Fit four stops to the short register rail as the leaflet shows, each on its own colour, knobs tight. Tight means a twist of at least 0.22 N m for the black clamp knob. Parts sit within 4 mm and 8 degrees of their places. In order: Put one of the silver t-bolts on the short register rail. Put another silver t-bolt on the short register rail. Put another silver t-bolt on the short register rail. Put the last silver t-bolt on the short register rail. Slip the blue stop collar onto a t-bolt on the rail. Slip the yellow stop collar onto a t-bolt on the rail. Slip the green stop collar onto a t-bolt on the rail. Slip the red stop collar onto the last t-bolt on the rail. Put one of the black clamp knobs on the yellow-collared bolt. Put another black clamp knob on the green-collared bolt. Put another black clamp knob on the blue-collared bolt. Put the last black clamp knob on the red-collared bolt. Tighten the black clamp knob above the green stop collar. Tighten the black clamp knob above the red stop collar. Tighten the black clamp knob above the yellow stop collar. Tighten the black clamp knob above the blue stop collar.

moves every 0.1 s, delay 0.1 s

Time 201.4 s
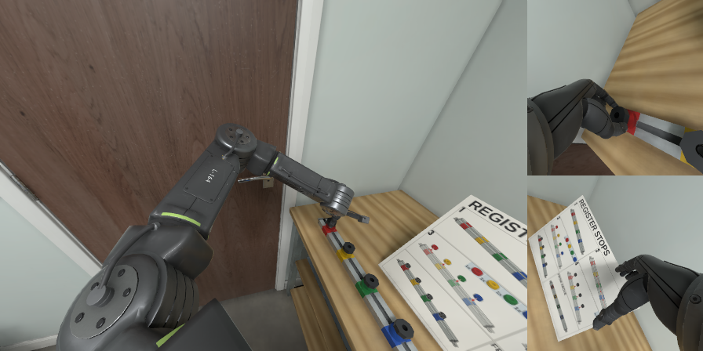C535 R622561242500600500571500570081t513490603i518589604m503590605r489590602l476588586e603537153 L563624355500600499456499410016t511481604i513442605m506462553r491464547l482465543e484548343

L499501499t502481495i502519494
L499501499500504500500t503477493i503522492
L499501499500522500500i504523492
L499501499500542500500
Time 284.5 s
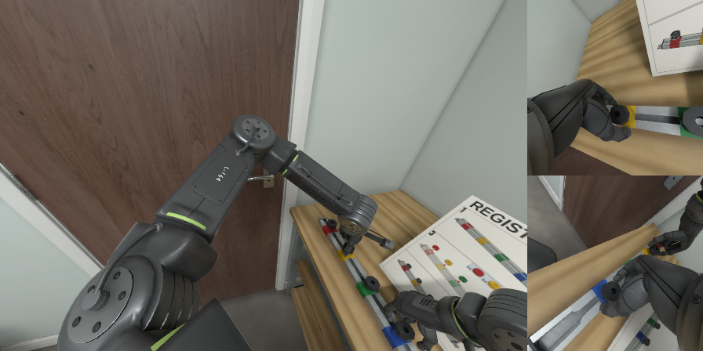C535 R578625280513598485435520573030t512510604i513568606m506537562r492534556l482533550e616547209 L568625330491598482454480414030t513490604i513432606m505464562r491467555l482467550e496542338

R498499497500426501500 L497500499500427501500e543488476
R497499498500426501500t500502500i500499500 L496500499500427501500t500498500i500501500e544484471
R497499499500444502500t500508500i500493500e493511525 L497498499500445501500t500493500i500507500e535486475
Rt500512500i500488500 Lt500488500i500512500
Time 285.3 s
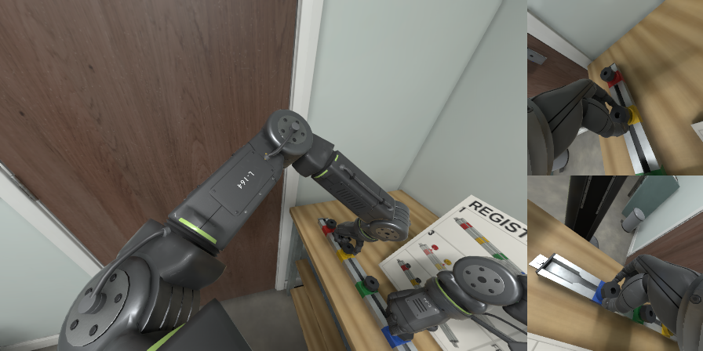C535 R578625280519598501402519494017t513518605i513559605m506537562r492534556l482533550e615554218 L568625330508598482539480410018t513482605i513440606m505464562r491467555l482467550e510537329

R499499501500521500500t503532488i504470487r500500497l501500498 L500500499500521500500t503468488i505531487l501500498
R500499503500544500500t503532487i506469486m500500497l501501498e504489484 L501499500500544500500t503468487i501531486m500500497r500500498l501499498
R500499504501562499500r500500498 L501499499500562499500t506468487m500500497r500500498e471503518
R500500504501570499500m500500497r500500498l500500498 L500499498500570499500t507468487i503530487r500500498l500500498e460515526
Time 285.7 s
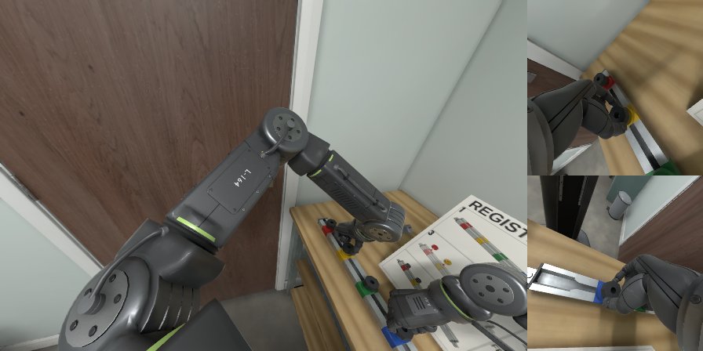C535 R578625281518598493408520533015t512520604i513558605m506537558r492534552l482534547e616551214 L568625330500598480501480402015t512480604i514442605m505463558r491466552l482467547e505537332

R500499504501571500500r500500498l500500498 L500500499500571499500m500500497r500500498l500500498e455526529
R500500503501569501500t504531488i505470488m500500497r500500498e499481491 L500500499500570499500
R500500502501569501500t503530489i505472489r500500498l500501498e503503490 L500500500500570499500t500471489i505529488m500500497r500499498l500499498
R500500501501571500500t502529490i504474490m500500498r500500498 L500500499500571499500t497472490i505528489r500499498
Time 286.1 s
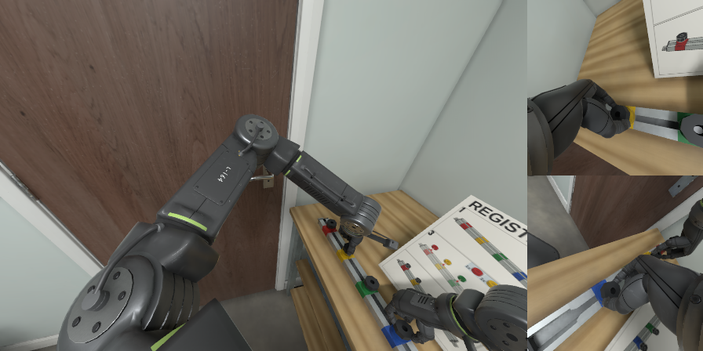C535 R578625281508598481460520590016t512519604i512557605m506537555r492533550l482534545e616544210 L568625330486598486429480432015t519480604i512442605m505463555r492466550l482466545e493543340

R501499501501572499500t503527490i504475490m500501498r500501498 L500500498500572499500
R501499501501572499500t504526491i504476491l500501499 L499500498500572498500t496474491i505527490m500499499r500499498l500499499
R500499501501572499500t507526491e495508525 L498500499500572498500t497475491i505526490l500499499
R499499500501573499500t513531488i492474488r500501499e486490539 L498500499500572498500t497475491m500499499r500499499
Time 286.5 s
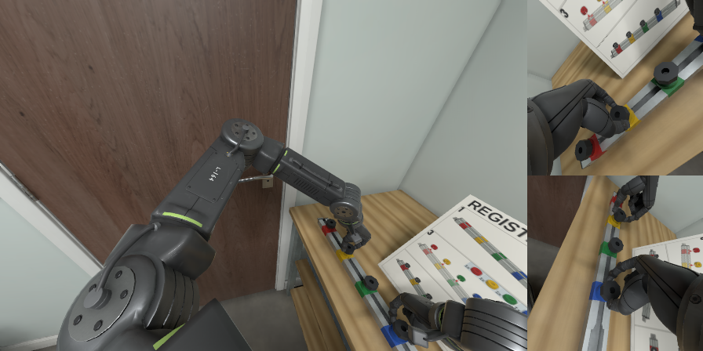C535 R578625281491598482540520589013t504521603i523555605m506538553r492534548l482535543e615549213 L568625330480598502402480507015t517480604i512441605m505463553r492465547l482465543e486547343

R499499500500573498500t516532487i494472486e475467551 L497500499499573499500i505525491r500499499
R499499499500574498500t517532487e462451559 L497500499499574499500
R500499498499574498500t517531488i500472487r499501499e457453556 L497500498498575500500t498475491i503527490e527525493
R500499497499574498500t516530489i501474489e459466548 L497500497498574500500t502472489i498530487e535517489
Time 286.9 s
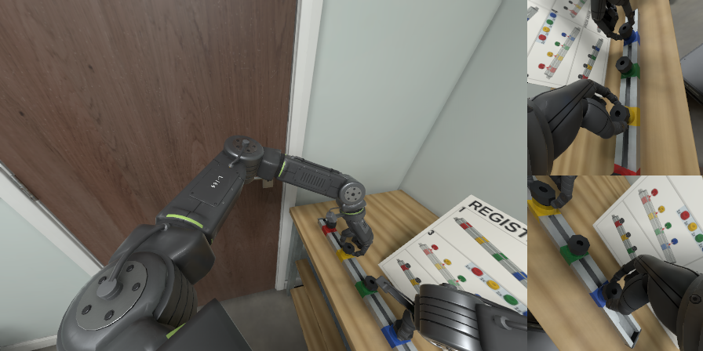C535 R578625282481598493590520539015t507520604i516557605m506538553r492535547l482535543e610540225 L568625330487598515433480571015t511479604i520441606m505462553r492464547l482465543e488555343

R499499498499562499500t507516496i501485496e470483534 L497500498499562500500t503485496i497517494e534508488
R498499499499540499500t494500499i502498500r501499500 L499500499499540499500t502500500i501501500
Rt492499499i502499500 Lt502501500i503499500
Rt493498499i501500500 Lt501501500i502498500
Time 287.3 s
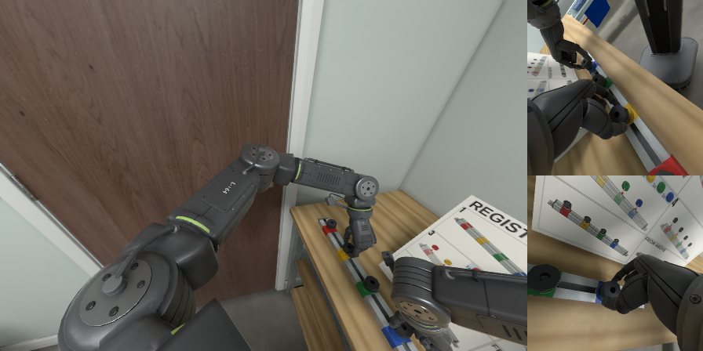C535 R578625281482598505595519475018t510518604i515560606m506538553r492535547l482535543e599531237 L568625329499598518491482598018t512482604i518440606m505462553r492464547l482465543e498559339

Rt497499500i501501500 Lt500501500i501498500
Rt498498500i501501500 L499499498t500502500i502498501
R499500499t501491500i500509500m500499503r499500503l500499502 Lt501509500i500492501m500501504r500501503l500501502
Rt504493500i499510500m500498506r500499503l500498503 Lt501508500i497493500m500500505
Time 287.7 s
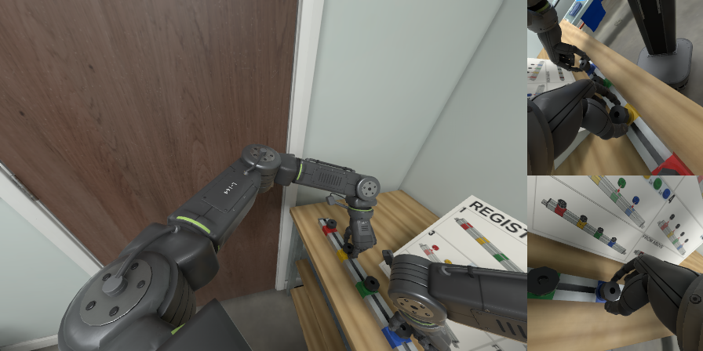C535 R578625281482598505595519474021t507516604i516561606m506538553r492535547l482535543e599531238 L568625329499598518492482598021t512483604i519437606m505462553r492464547l481465543e498559339

Ri498507500m500498506r500499506l500498505 Lt501505500i496496499m500500505r500502506l501502505
Rt504499501i498501500m499500506 Li496500499m500500505r500500504l500500503
R500499499500487500500 L500499499500487500500i496500499m500501504r500500502l500500503
R500499500500464500500r500500503l501500502e503499495 L500499499500464501500i497500500m500501504r500500502e484493506
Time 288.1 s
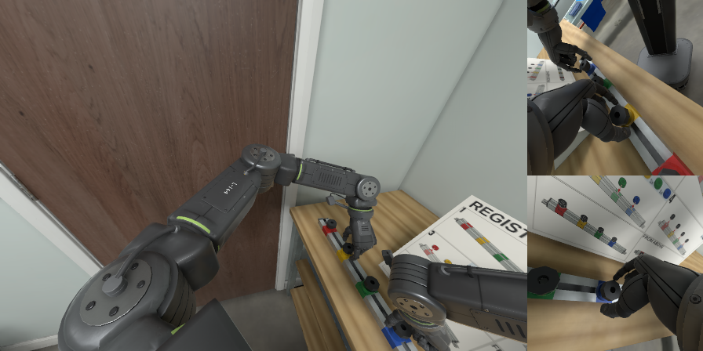C535 R578625281482598504595519477030t512510605i514569606m505537561r492534553l482533548e599531238 L568625329499598518489482598030t513490604i514432605m505463560r492466553l481466548e498559339

R500499500500443500500i499499500m500500501 L501499500500443501500m500500502r500501503
R499500501500431501500m500500501e520501470 L501499499500431500500e473479508
R498500500500427501500l500500501e531517458 L501499500500427500500l501501502
R498500500501426501500e535527451 L501499500500426499500
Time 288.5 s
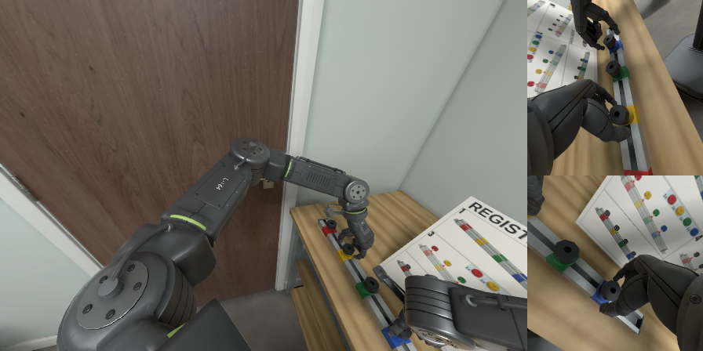C535 R578626281482598492591520536030t512510605i513568606m505537562r492533556l482533550e602530233 L568626329487598515435480574030t513490604i513432605m505463562r492467555l482466549e492556341

R499499499501427500500e533528450 L501498500499427499500
R499499499501430500500e524523457 L500498499499430499500e502468494
R499499499501432500500e517518465 L499498499499432499500e500493499
R498499500501432501500e511515475 L499499500499432499500
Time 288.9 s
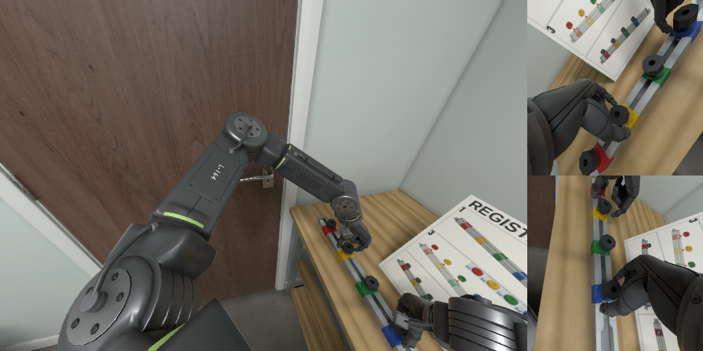C535 R578625281495598480525520595030t512510605i513568606m505537562r492533556l482533550e613539215 L567625330480598498402480492030t513490604i513432605m505463562r492467556l482467550e489541341

R498499500501431501500 L500499502500430498500
R498499500501431501500e506517491 L500499502501430499500
R499499500501432501500 L500498501501430499500
R499499499501430501500 L499499501501429500500e532501488
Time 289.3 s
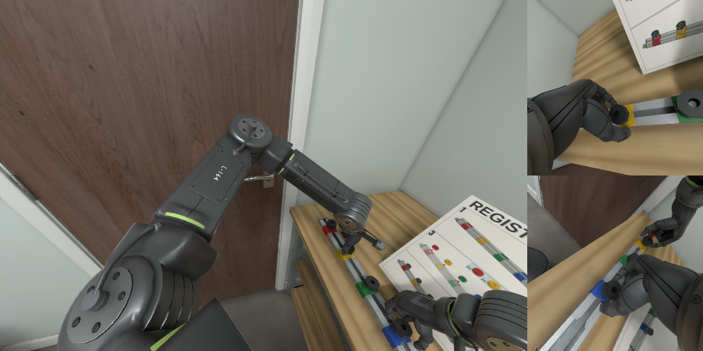C535 R578625281509598481458521588030t512510605i513568606m505537562r492533556l482533550e615542211 L568625329486598485431480430030t513490604i513432605m505463562r492467556l482467550e492542340

R498499498501428502500 L498499501501427500500e536499484
R498499498501426502500 L497500500500426501500e543487475
R497499498500428502500t500502500i500498500 L497499499500428501500t500497500i500502500e543483471
R497499498500447501500t500507500i500493500 L498498498501447501500t500492500i500508500
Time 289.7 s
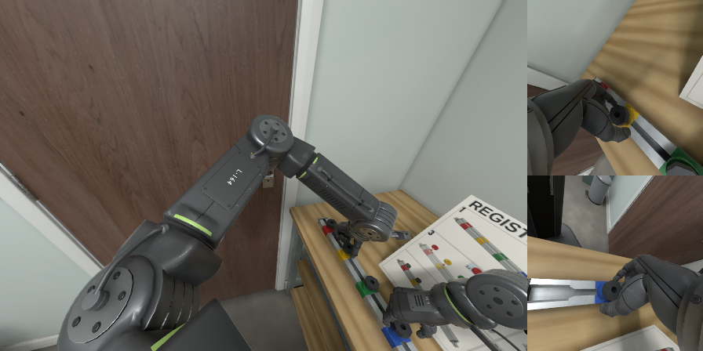C535 R578625281519598494406520528030t512510605i513568606m505537562r492533556l482533550e616551213 L568625330502598480506480402030t513490604i513432605m505463562r492467556l482467550e502541335

R498499499500471501500t500511500i500488500e495504516 Lt500488500i500512500
Rt500512500i500491500 Lt500489500i500511500
R499500500500499500500t500505499i500493499 L498499500500499500500t500493499i501508498r500500499l500500499
Rt501510497i502487496m500500499r499500499l500500499 L499499500500502500500t502482495i503519494m500500498r500500498l500500498
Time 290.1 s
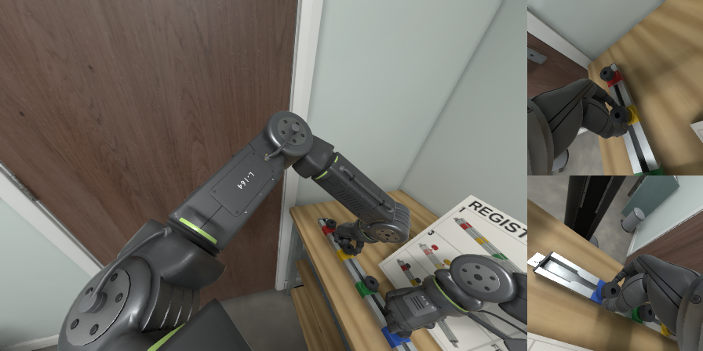C535 R578625281518598501402518494018t512518605i512560606m505537562r492533556l482533550e614554219 L568625330508598483540481410018t513482605i512440606m505463562r492467555l482467550e510538329

R499500499500505500500t502522493i503476492m500500497r500500498l500500498 L499500500500505500500t503471489i505529487m500500497r500500497
R500499500500524499500t504532487i505468486r500500497 L500499500500523500500t503468488i505530487l501500498e494495502
R500499500500546499500t504533487i506468486m500500497l501500498 L501499500500545500500t502467487i505532486m500500497r500500498l501500498
R501499501501563499500i506468485m500500497r500500498l501501498e505480477 L501500499500563500500r500500498e470504519
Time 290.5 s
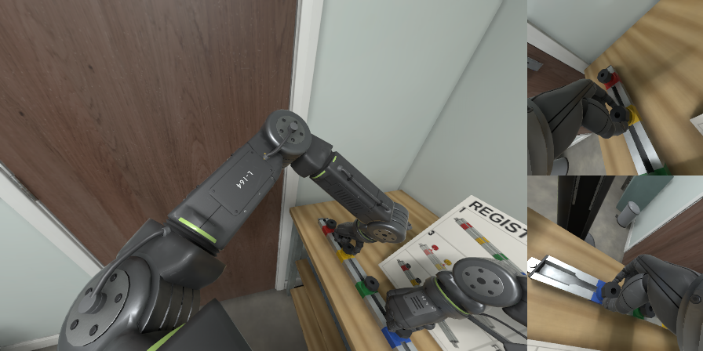C535 R578625281519598496403519516015t512520604i513558605m505537559r492533553l482533548e615553216 L568625330504598481518481404015t514480604i512442605m506463559r492467553l483467548e508536330

R501499501501571500500r500500498 L501500499500570500500m500500497r500500498l500500498e459517527
R501500501501571500500t504530488i505469486m500500497r500500498l500500498 L501500499500571499500t503469487i505531486r500500498l500500498e454526529
R501500500501570500500t504527490i504471488r500500498l500500498e498477491 L500500499500569499500t503471489i504529488m500500497r500500498
R501500500501569500500t504525492i504473490m500500498r500500498e502499491 L500500499500569499500t502472489r500500498l500500498
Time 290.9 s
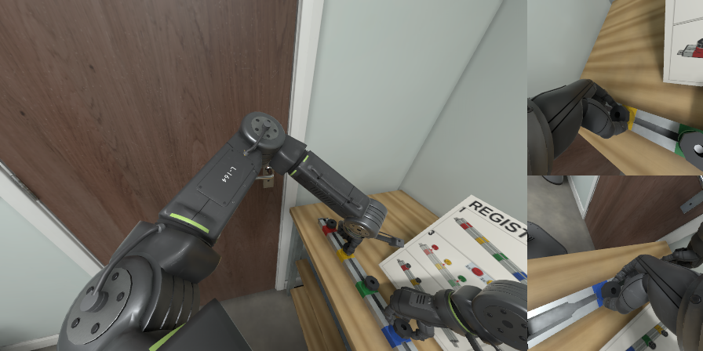C535 R578625281511598483445520581015t511520604i514558605m505537556r492533551l482533546e615543211 L568625330489598484442480421015t514480604i512441605m506463556r492467550l482467545e495542339

R501500500501571500500t504524492i503474490m500500498r500500498l500500498 L500500498500570499500t501473490i505527489m500500498r500499498l500499498
R502500500501573500500t504523492i504475491r500501498 L500500498500572499500t500474491i505527490m500499498
R502499500502574499500t503522493i504477492m500501498l500501499 L499500498500573499500i505526490
R501499500501575499500i504478492l500501499e494508527 L498500499500573499500t500475491r499499499l500499499
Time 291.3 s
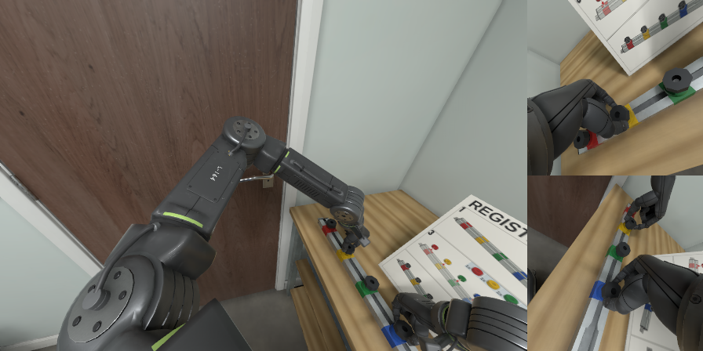C535 R578625281495598480523520595016t512519604i512558605m505537553r492534548l482534544e616547211 L568625330480598498403480489016t515480604i512441605m506462553r492466548l482466543e487545342

R501499499501574499500i504477492r499501499e486491539 L498500498499573499500t499475491
R500499499500574499500t503523493l500501499e474469552 L498500498499573499500t501473490i502529488
R499499498500574499500t505524492i504476491e461451558 L497500497498573499500t503470488i501532486r500499499
R500499498500574498500e457454555 L497500497498573500500t505470488e528525493
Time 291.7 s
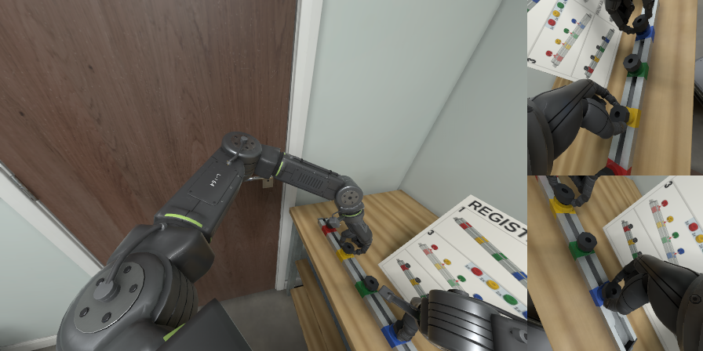C535 R578625281482598492587520544016t509519604i513558605m505538553r491535548l482535543e609540225 L568625330486598514427480566015t511479604i514441605m506462553r491465547l482465543e488555343

R500499497499574498500t506522493i503477492r500501499e464472544 L497500498499573500500t504473490i503529489e535517489
R499499498499558499500t503510498i500489497e475488530 L498500498499558500500t502487497i501514497
R498499499499535500500t501499500i499500500r500499500 L499500498499535500500t499500500i500499500r500501500e521502492
Rt500499500i500501500r500499501 Lt499501500
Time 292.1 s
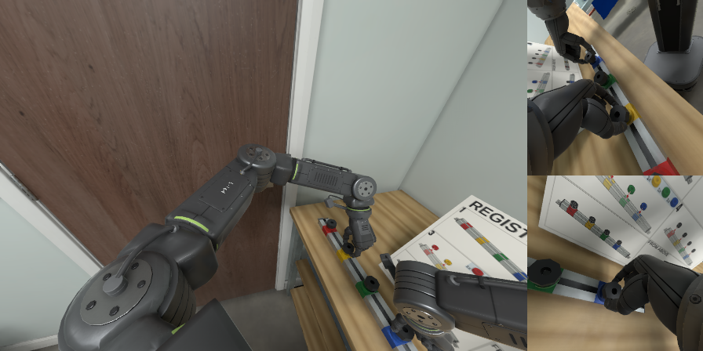C535 R579625281482598505596519478017t509519604i513560605m505538553r491535547l482535543e600533237 L568625330498598518486482597017t512481604i514440606m506462553r492465547l482465543e497559340

R498499499499505500500t501498500i500501500 Lt499501500i500498500
Rt501498500i500501500 Lt499501500i500498500
R499500498t501496500i500502500 Lt499503499i500496500
Rt502492500i500508500m500499504r500500503l500500502 Lt501509500i500492500m500501504r500500503l500501501
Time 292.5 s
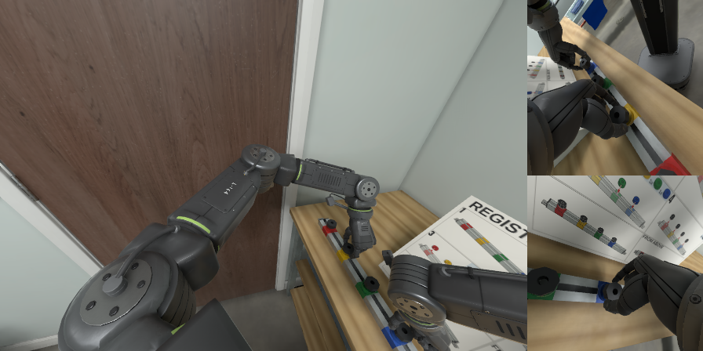C535 R578625281482598505595519474021t510517604i513562605m505538553r492535548l482535543e599533237 L568626329498598518490482598021t511483604i514438605m506462553r492466547l482465543e498559339

Ri500508500m500500505l500499503 Lt501507500i499494500m500500505r500501503l500502505
Ri500505500m500500505r500501504l501498505 Li499497500m500500505r500501506l500501504
R500500499500498500500t502499501i499500500m500500505r500499504l500499503 L499499499500499500500t501501500m500500505
R500500498500480500500i500499500m500500504r500499504 L500499499500481500500m500501504l500499503
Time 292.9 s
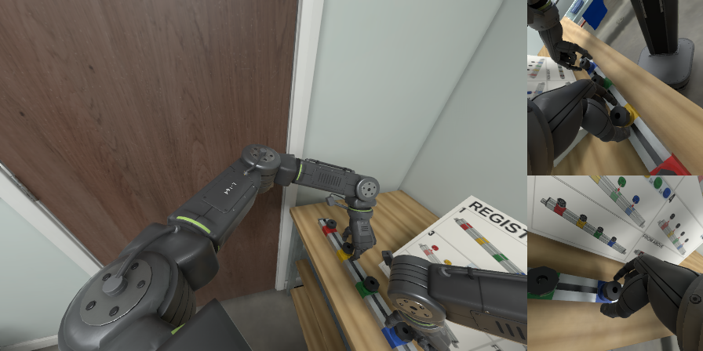C535 R578626281482598505595519474031t512510604i513569605m505537558r492535552l482533547e599533237 L568626329498598518490482598030t512490604i513432605m506463559r492467553l482467547e498559339

R501500497500457500500t501501500i500499500m500499504l500500501e508492484 L500499500500457500500t501499500m500501503r500500502e480492508
R500499497500438500500r500500502l500500501 L501499500500438500500
R498499498500429501500l500500501e523504465 L501499500500430500500m500500501r500499502l501501501e474477507
R497499499500427501500l500500501e533521455 L501499500500428500500l501501501
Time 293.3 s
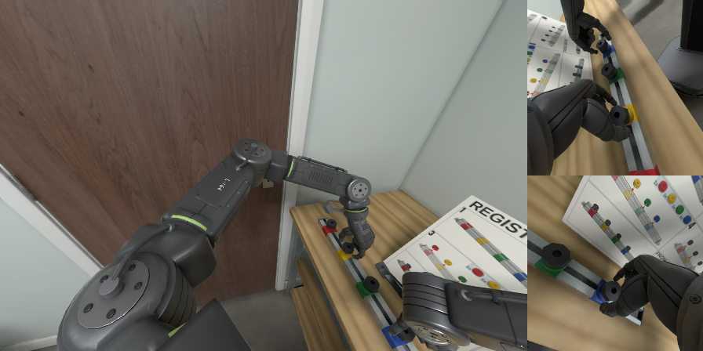C535 R579625280482598495596519522029t513511604i513568605m505536562r492534555l482534548e601531233 L568626330489598516445481581029t513490604i513432605m506464562r492467554l482466549e493556341

R498499500501428501500e533526452 L501499500499428499500
R500499500501431500500e528526454 L501498500499430499500
R500499500501433500500l501500501e521522459 L500498499499433499500e503472494
R499500499501433500500e516519466 L499498500499434499500e501496499
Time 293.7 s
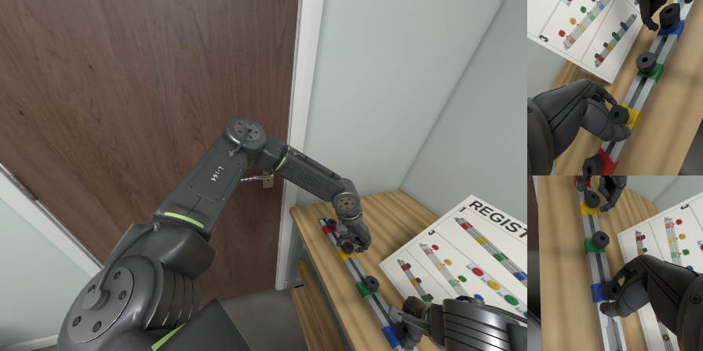C535 R578625280493598481539520590029t513511604i513568605m505536562r492534555l482534549e613539216 L568625330480598501402480505029t513489604i513432605m506464562r492466556l482467550e489541340

R498500499501432501500e511513474 L499499501500432499500
R498499500501431501500l500499501 L500499503500430499500
R498499501501432501500e505515493 L500499502501430499500
R499498501501432501500 L499498501501430499500
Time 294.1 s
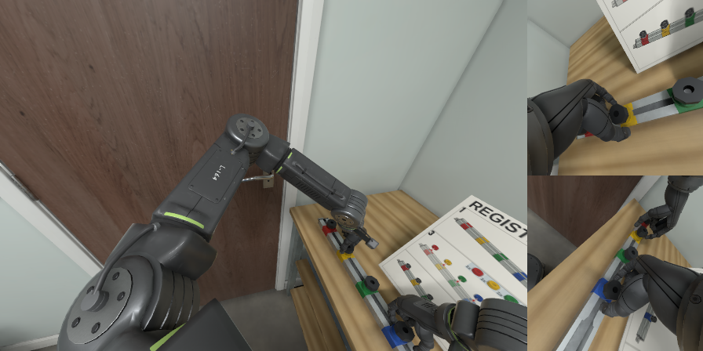C535 R578625280508598481463521591029t513511604i513568605m505536562r492534556l482533550e615542210 L568625330486598486427480434029t513489604i513432605m506464562r492466556l482467550e492542340

R498499499501430502500 L498499500501429500500e533501487
R498499498500427502500 L498499500501427500500e537498483
R497499498500425502500 L497499499500426501500e543489475
R497499498501430502500t500504500i500497500e494518527 L497499499500431501500t500496500i500503500e542485472
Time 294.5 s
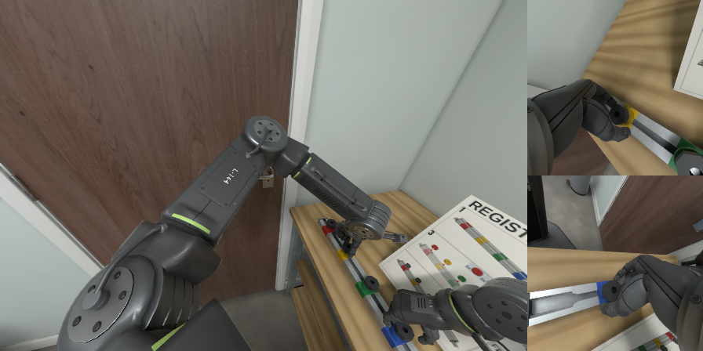C535 R578625280519598493408520534029t513511604i513568605m505536562r492534556l482533550e616552213 L568625330501598480500480402029t513489604i513432605m506464562r492466556l482467550e503541335

R498499498501452501500t500509500i500491500 L498498499500453501500t500491500i500509500
Rt500512500i500488500 Lt500488500i500512500
R499499499500493500500t500501500i500498500 L499499499t500499500i500502500
R499499500500500500500t500509499i501490498m500500499r500500499l500500499 L498499499500500500500t500492498i501509498m500500499r500500499l500500499
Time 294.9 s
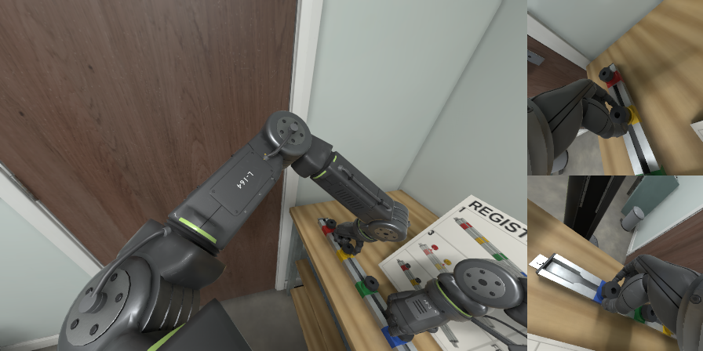C535 R578625280519598501402519494019t513518605i512561606m505536562r492534556l482533550e615554218 L568625330508598482539480410018t513482605i513439606m506464562r492466556l482467550e510538330

R499499500500502500500t502522494i503478493m500500497r500500497l501500498 Lt502479494i503521493m500500497r500500497l500500498
R499500500500508500500t504533487i505468486 L499499500500507500500t503468488i505531487
R499500502500528499500i505470487m500500497l501500498e502494491 L500499500501526500500m500500497l501500498e494495502
R499500503500550499500t504533487i505468486m500500497r500500498l501500498 L501499499501547500500t503468487i505531486m500500497r500500498l501500498
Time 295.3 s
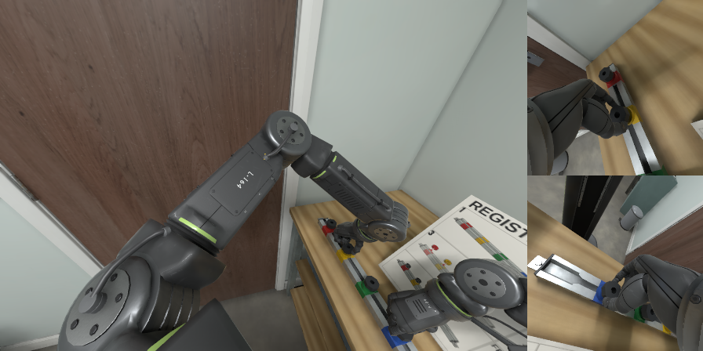C535 R578625280519598499402519504015t513520604i513559605m505536559r492534553l483533548e615554217 L568625330506598481530480407015t513480604i512441605m506463559r492466553l482467548e509537330

R499499505500565499500r500500498e503478482 L501500498500561500500r500500498e472504518
R499499505501571500500m500500497r500500498l500500498e499470487 L501500498500566500500m500500497r500500498l500500498e462519526
R500500505501570500500t503532487i504470487r500500498l500500498e495465494 L501500499500566499500r500500498l500500498e458526528
R500500503501569501500t503530488i504473489m500500497r500500498e499483492 L500500499500565499500
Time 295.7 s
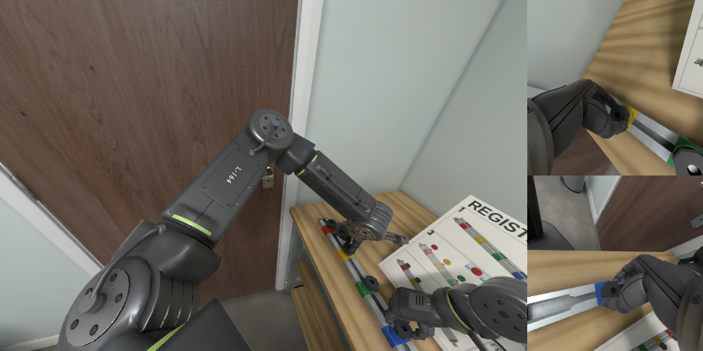C535 R578625282514598486434520572015t513519605i514558605m505536556r492533551l482533546e615545212 L568625330492598482460480410015t514479604i514441605m506463556r492466551l482467546e498541337

R500500502501569501500t503529489i503475490r500500498l500500498e503504492 L500500499500565499500t502469488i504531487m500500498r500500498l500500498
R501500501501571500500i503476491m500501498r500501498 L500500499500566499500
R502499501501573499500t504528490i504477492l500501499 L500500498500568499500t502470488i504530488m500499498r500499498l500499499
R501499501501575499500t504527491i503478492m500501499l500501499e498513518 L499500498500568499500t502471489i504529488
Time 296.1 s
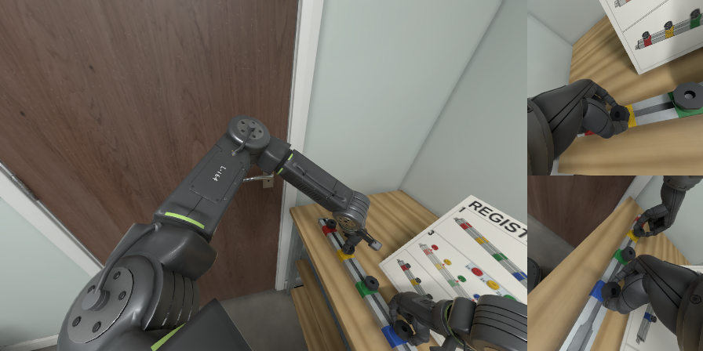C535 R578625281498598480506520598016t510519604i517558605m505537553r492534548l482533544e616547210 L568625330482598493409480464015t514479604i513441605m506463554r492466549l482467544e489544341

R501500501501575499500t507529489i500475490r500501499e493506529 L499500498499568499500t501472489
R501500500501575499500t508528490i502476491l500501499e483487543 L499500499499568499500t501473490i505528489r499499499l500499499
R500500499500574499500e472467553 L498500499499569499500t501474491i505527490
R500500498499574498500e459450559 L498500499499569499500t500474491
